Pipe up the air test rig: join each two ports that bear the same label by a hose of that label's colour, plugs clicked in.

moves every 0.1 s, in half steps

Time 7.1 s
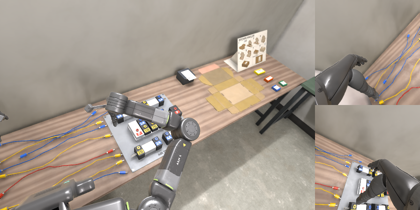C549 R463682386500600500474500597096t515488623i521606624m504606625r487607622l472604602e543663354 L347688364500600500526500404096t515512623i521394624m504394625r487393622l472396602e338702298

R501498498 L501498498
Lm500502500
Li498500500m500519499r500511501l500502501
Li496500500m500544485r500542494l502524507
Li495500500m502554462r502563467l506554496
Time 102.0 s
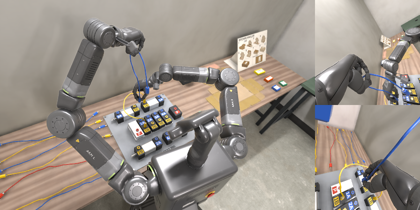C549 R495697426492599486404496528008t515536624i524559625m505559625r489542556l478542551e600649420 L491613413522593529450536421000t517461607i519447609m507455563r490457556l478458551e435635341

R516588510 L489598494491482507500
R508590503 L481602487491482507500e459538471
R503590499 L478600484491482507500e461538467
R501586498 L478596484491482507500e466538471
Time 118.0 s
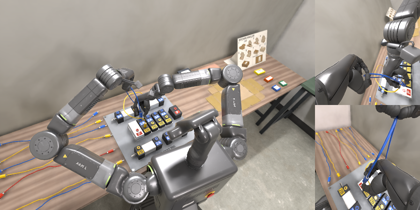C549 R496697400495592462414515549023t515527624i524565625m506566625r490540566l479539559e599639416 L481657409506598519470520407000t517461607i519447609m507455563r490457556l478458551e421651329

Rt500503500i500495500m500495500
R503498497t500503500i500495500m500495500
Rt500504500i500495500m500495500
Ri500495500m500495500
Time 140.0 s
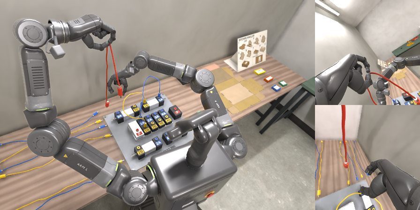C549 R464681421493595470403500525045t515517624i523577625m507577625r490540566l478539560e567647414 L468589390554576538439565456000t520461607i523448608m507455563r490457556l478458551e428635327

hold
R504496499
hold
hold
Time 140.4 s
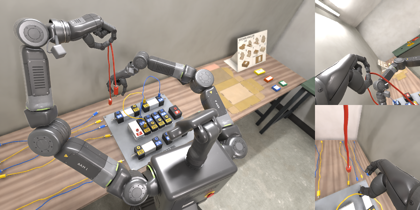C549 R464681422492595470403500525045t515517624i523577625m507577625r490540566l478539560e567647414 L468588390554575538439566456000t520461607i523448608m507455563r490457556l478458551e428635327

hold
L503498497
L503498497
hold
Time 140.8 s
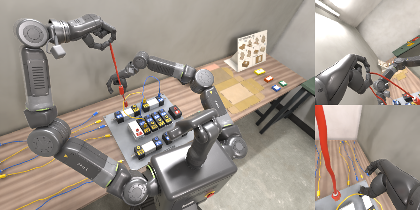C549 R464681422492595470403500525045t515517624i523577625m507577625r490540566l478539560e567647413 L468588390554575538439566456000t520461607i523448608m507455563r490457556l478458551e427635326

hold
hold
hold
hold
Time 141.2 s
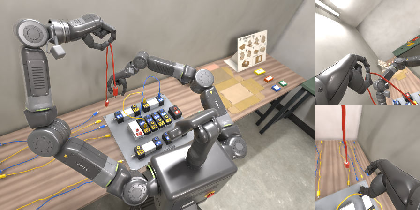C549 R464681422492595470403500525045t515517624i523577625m507577625r490540566l478539560e567647414 L468588390554575538439566456000t520461607i523448608m507455563r490457556l478458551e427635326

hold
hold
hold
hold
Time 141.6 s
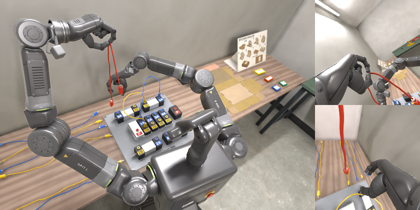C549 R464681422492595470403500525045t515517624i523577625m507577625r490540566l478539560e567647414 L468588390554575538439566456000t520461607i523448608m507455563r490457556l478458551e427635326

hold
hold
hold
hold
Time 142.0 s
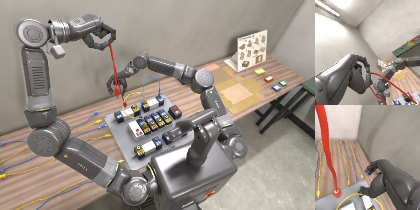C549 R464681422492595470403500525045t515517624i523577625m507577625r490540566l478539560e567647414 L468588390554575538439566456000t520461607i523448608m507455563r490457556l478458551e427635326

hold
hold
hold
hold
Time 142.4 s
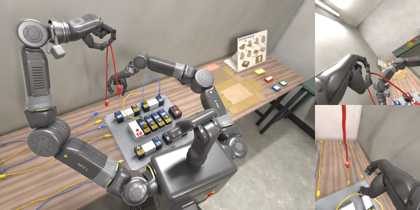C549 R464681422492595470403500525045t515517624i523577625m507577625r490540566l478539560e567647414 L468588390554575538439566456000t520461607i523448608m507455563r490457556l478458551e427635326

hold
hold
hold
hold
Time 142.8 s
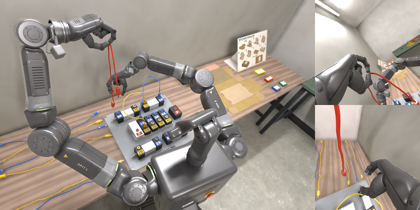C549 R464681422492595470403500525045t515517624i523577625m507577625r490540566l478539560e567647414 L468588390554575538439566456000t520461607i523448608m507455563r490457556l478458551e427635326

hold
hold
hold
hold
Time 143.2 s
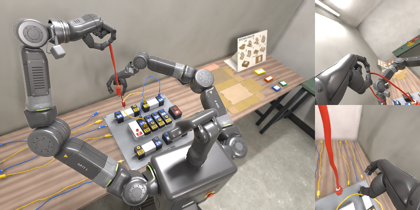C549 R464681422492595470403500525045t515517624i523577625m507577625r490540566l478539560e567647414 L468588390554575538439566456000t520461607i523448608m507455563r490457556l478458551e427635326

hold
hold
hold
hold
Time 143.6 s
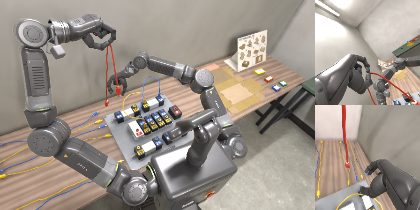C549 R464681422492595470403500525045t515517624i523577625m507577625r490540566l478539560e567647414 L468588390554575538439566456000t520461607i523448608m507455563r490457556l478458551e427635326

hold
hold
hold
hold
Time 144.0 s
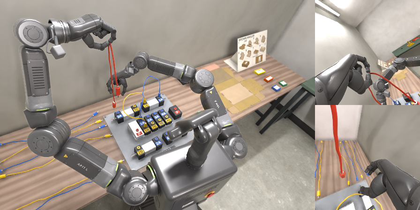C549 R464681422492595470403500525045t515517624i523577625m507577625r490540566l478539560e567647414 L468588390554575538439566456000t520461607i523448608m507455563r490457556l478458551e427635326

hold
hold
hold
hold
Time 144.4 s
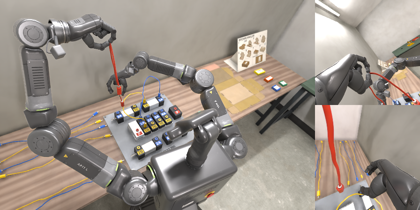C549 R464681422492595470403500525045t515517624i523577625m507577625r490540566l478539560e567647414 L468588390554575538439566456000t520461607i523448608m507455563r490457556l478458551e427635326

R496506482503500499500t500503500m500499500
R489516464507500498500t500507499i500498500m500497499r500500499l501501499
R482524449510500497500t500502500i500500501m500499500r500500501l501500500
R479526444510500497500t500499500i500499500
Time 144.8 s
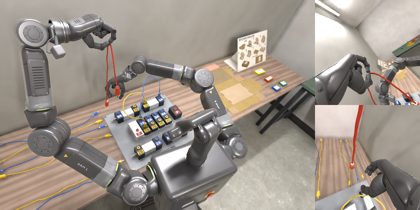C549 R462684416494596474403500526039t515521624i523576625m507575625r490540566l479539559e566645412 L468588390554575538439566456000t520461607i523448608m507455563r490457556l478458551e427635326

R481524445510500497500r500500501
R484520450510500497500i500499500
R487508453e482498490
R488496456e483506494
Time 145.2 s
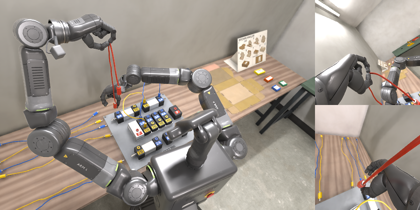C549 R457689405496598480403501526042t515519624i523575625m507575625r490540566l479539560e562643410 L468588390554575538439566456000t520461607i523448608m507455563r490457556l478458551e427635326

R491492459e486510497
R493490464e488510498
R496492469e490510499
R496492475e488510498
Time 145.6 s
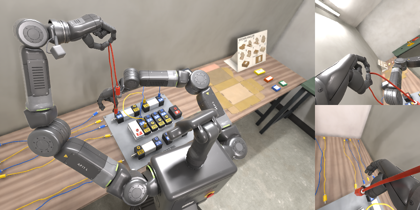C549 R455687398496598480403501526042t515519624i523575625m507575625r490540566l479539560e560645409 L468589390554575538439566456000t520461607i523448608m507455563r490457556l478458551e428635327

R496494480
R499494485
hold
R503496497
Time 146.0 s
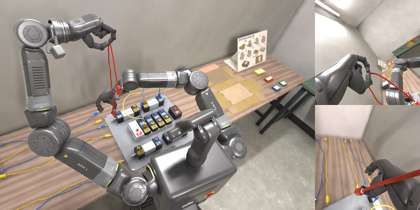C549 R455687395496598480403501526042t515519624i523575625m507575625r490540566l479539560e559645409 L468588390554575538439566456000t520461607i523448608m507455563r490457556l478458551e428635327

hold
hold
R509502518
R516508539
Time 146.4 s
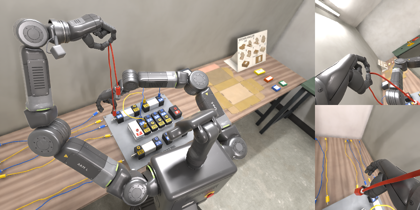C549 R455687396496598480403501526042t515519624i523575625m507575625r490540566l479539560e559646409 L468588390554575538439566456000t520461607i523448608m507455563r490457556l478458551e428635327

R523512555
R532514554
R545508528497500501500
R554502498495500502500e550500521
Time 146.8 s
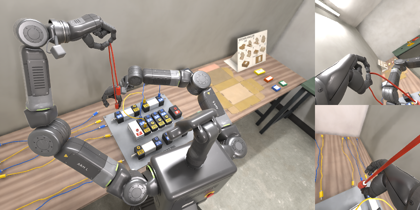C549 R461690406495598479403501526042t515519624i523575625m507575625r490540566l479539560e565650414 L468589390554575538439566456000t520461607i523448608m507455563r490457556l478458551e428635327

R540492471495500502500e537486509
R521488459
R502490456
R494488462
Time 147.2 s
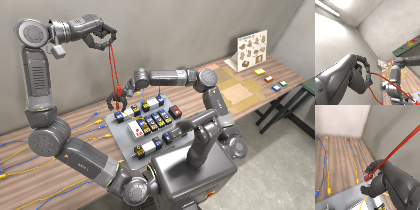C549 R466688399494597477403500526042t515519624i523575625m507575625r490540566l479539560e570646415 L468588390554575538439566456000t520461607i523448608m507455563r490457556l478458551e428635326

R492490468
R497492473
R499492478
R500492483
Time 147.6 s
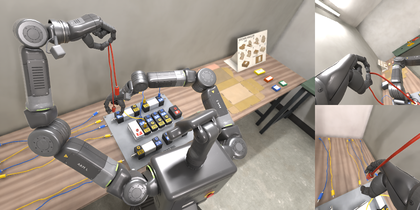C549 R464687393495597477403501526042t515519624i523575625m507575625r490540566l479539560e568644413 L468589390554575538439566456000t520461607i523448608m507455563r490457556l478458551e428635327

hold
hold
hold
hold
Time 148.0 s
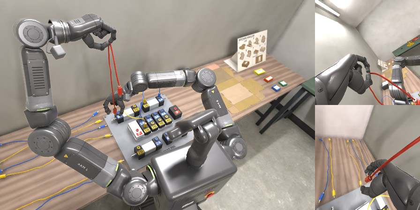C549 R464687392495597477403501526042t515519624i523575625m507575625r490540566l479539560e568644413 L468588390554575538439566456000t520461607i523448608m507455563r490457556l478458551e428635327

hold
hold
hold
hold
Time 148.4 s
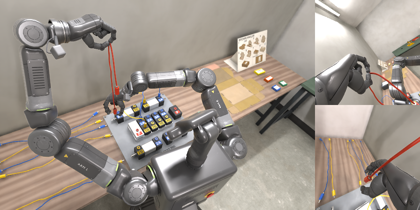C549 R464687392495597477403501526042t515519624i523575625m507575625r490540566l479539560e568644413 L468588390554575538439566456000t520461607i523448608m507455563r490457556l478458551e428635327

hold
hold
hold
hold
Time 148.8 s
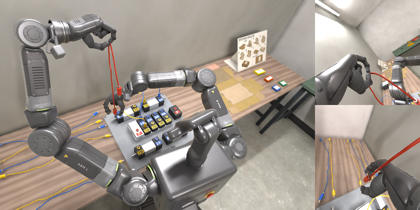C549 R464687392495597477403501526042t515519624i523575625m507575625r490540566l479539560e568644413 L468588390554575538439566456000t520461607i523448608m507455563r490457556l478458551e428635327

hold
hold
hold
hold
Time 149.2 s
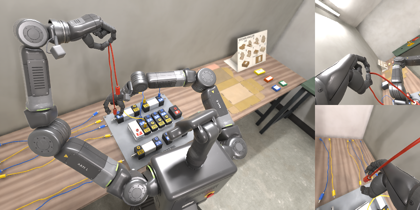C549 R464687392495597477403501526042t515519624i523575625m507575625r490540566l479539560e568644413 L468588390554575538439566456000t520461607i523448608m507455563r490457556l478458551e428635327

hold
hold
hold
hold
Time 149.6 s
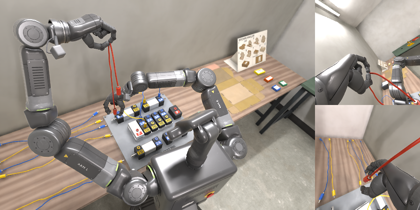C549 R464687392495597477403501526042t515519624i523575625m507575625r490540566l479539560e568644413 L468588390554575538439566456000t520461607i523448608m507455563r490457556l478458551e428635327

hold
hold
R499498497503500499500
R496498499504500499500
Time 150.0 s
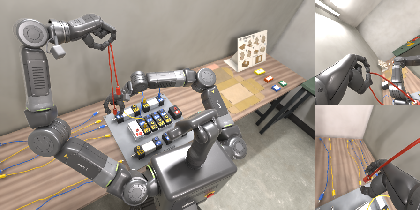C549 R464687392495597477403501526042t515519624i523575625m507575625r490540566l479539560e568644412 L468588390554575538439566456000t520461607i523448608m507455563r490457556l478458551e428635327

R496496499506500500500
R496496499504500499500
R499498497503500499500
R503498499
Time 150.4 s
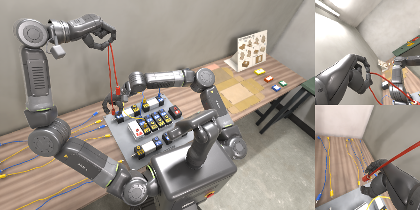C549 R462687392496598480403501526042t515519624i523575625m507575625r490540566l479539560e566643411 L468588390554575538439566456000t520461607i523448608m507455563r490457556l478458551e428635327

hold
hold
hold
hold
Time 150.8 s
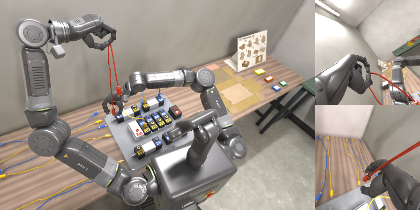C549 R463687392496598480403501526042t515519624i523575625m507575625r490540566l479539560e566643411 L468588390554575538439566456000t520461607i523448608m507455563r490457556l478458551e428635327

hold
hold
hold
hold
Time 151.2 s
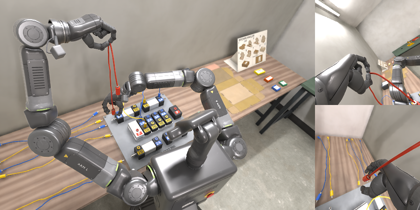C549 R463687392496598480403501526042t515519624i523575625m507575625r490540566l479539560e566643411 L468588390554575538439566456000t520461607i523448608m507455563r490457556l478458551e428635327

hold
R503498499i500499500m500499500
R498498499502500501500t500504500i500495500m500495500
R494498500
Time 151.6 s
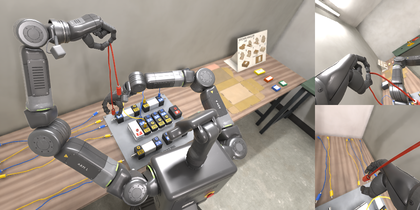C549 R462687392496598481403501526039t515519624i523574625m507574625r490540566l479539560e566643411 L468588390554575538439566456000t520461607i523448608m507455563r490457556l478458551e428635327

R494498500t500504500i500495500m500495500
Rt500503500i500495500m500495500
Rt500503500i500495500m500495500
Rt500503500i500495500m500495500
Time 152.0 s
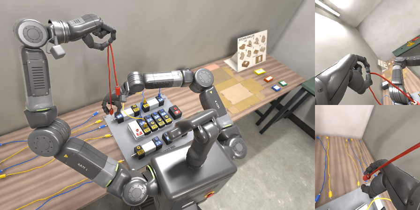C549 R461687393496598481403501526028t515524624i523567626m507567625r490540566l479539560e565643411 L468588390554575538439566456000t520461607i523448608m507455563r490457556l478458551e428635327

Rt500504500i500495500m500495500
Rt500504500i500495500m500495500
Rt500504500i500494500m500494500
Rt500504500i500494500m500494500
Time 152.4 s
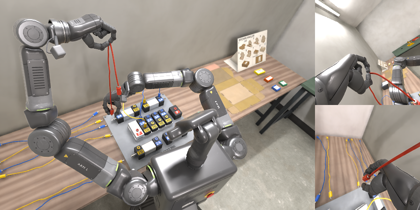C549 R461687393495598481403500526017t515528624i523560626m507560626r490540566l479539560e565643411 L468588390554575538439566456000t520461607i523448608m507455563r490457556l478458551e428635327

Rt500504500i500494500m500494500
Rt500504500i500494500m500494500
Rt500499500i500499499m500494500
Rt501505498i499496498m499498498r500500499
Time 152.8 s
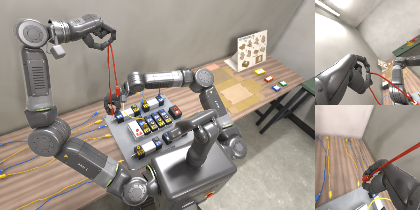C549 R461687393495598481403501526010t515530625i524556626m507553626r490540566l479539560e565643411 L468588390554575538439566456000t520461607i523448608m507455563r490457556l478458551e428635327

Rt502515496i498492497m499496497r500500497l500500498
Rt503522492i498489496m499494495
Rt502520493i498488495m500493496r500500497l501500497
Rt503517494i497486495r500500497
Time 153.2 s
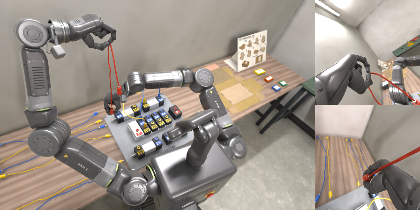C549 R461687393496598481403501526000t514539622i524553625m506547621r490540563l479539557e565643411 L468588390554575538439566456000t520461607i523448608m507455563r490457556l478458551e428635327

Rt502508498i498491497m500499500r500500497l501501497
Rt502503500i499496499m500502502r500500497
Rr500500497l500500498
Rt502506499i498495499m500499501r500501497l500500498
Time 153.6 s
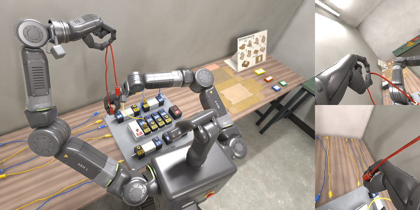C549 R461687393495598481403501526000t515538623i524553625m506549623r490540560l479540554e565643411 L468588390554575538439566456000t520461607i523448608m507455563r490457556l478458551e428635327

Rt501506498i499495499r500500498
Rt500503499i499497499m500499500r500500499
Rt500499500i500499499m500501499r500500502l500500501
Rt500499500i500501499m500502499
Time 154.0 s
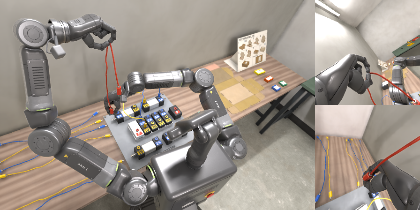C549 R461687393495598481403501526000t514537623i524554626m506548623r490540559l479540553e565643411 L468588390554575538439566456000t520461607i523448608m507455563r490457556l478458551e428635327

Rt500498500i500502500m500503500
Rt500498500i500503500m500504501
Rt500496500i500504500m500505501
Rt501490501i500511500m500514501r500500502l500500502
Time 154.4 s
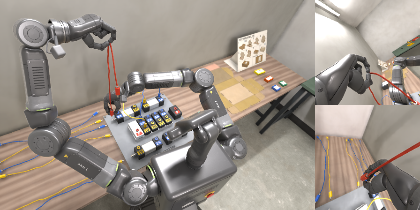C549 R461687393495598481403501526005t514534623i524557625m506553624r490540560l478540554e565643411 L468588390554575538439566456000t520461607i523448608m507455563r490457556l478458551e428635327

Rt501484501i500515500m500517501r500499503l501499503
Ri500514500m500517501r500499503
Rt500493500r500500502l501499502
Rt500498500r500500502l500500502
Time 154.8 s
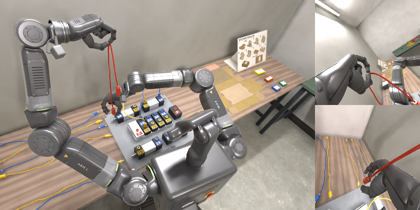C549 R461687393495598481403501526038t515520624i524573625m506572625r490539563l479538557e565643411 L468588390554575538439566456000t520461607i523448608m507455563r490457556l478458551e428635327

hold
Rm500501500r500500502
Rr500501501l500500501
hold
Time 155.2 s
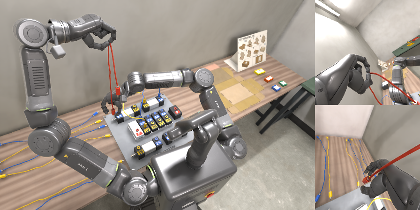C549 R461687393495598481403501526040t515519624i524574625m506574625r490540566l479539559e565643411 L468588390554575538439566456000t520461607i523448608m507455563r490457556l478458551e428635327

hold
hold
hold
hold
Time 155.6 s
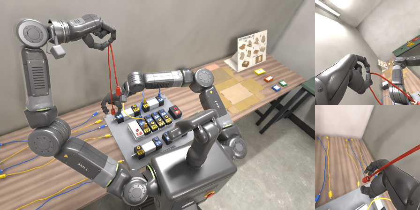C549 R461687393495598481403501526040t515519624i524574625m506574625r490540566l479539559e565643411 L468588390554575538439566456000t520461607i523448608m507455563r490457556l478458551e428635327

hold
R505498504
R506500513
R509502518
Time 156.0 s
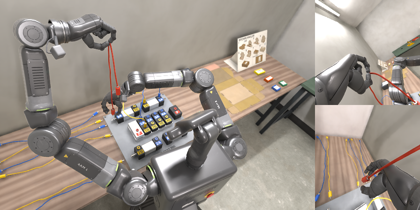C549 R461687394496598481403500526040t515519624i524574625m506574625r490540566l479539559e565644411 L468588390554575538439566456000t520461607i523448608m507455563r490457556l478458551e428635327

R507502515
R506500508
hold
R504496499
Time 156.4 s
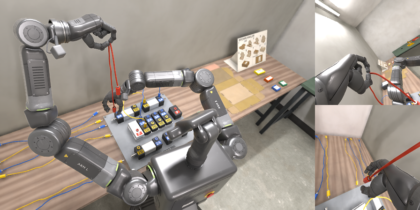C549 R462687396495598481403501526040t515519624i524574625m506574625r490540566l479539559e566645412 L468588390554575538439566456000t520461607i523448608m507455563r490457556l478458551e428635327

Re499490496
hold
hold
hold
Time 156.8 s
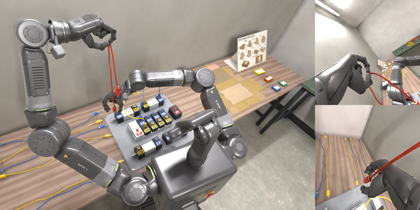C549 R462687396495598481403500526040t515519624i524574625m506574625r490540566l479539559e566643412 L468588390554575538439566456000t520461607i523448608m507455563r490457556l478458551e427635327

hold
R503498499
hold
hold
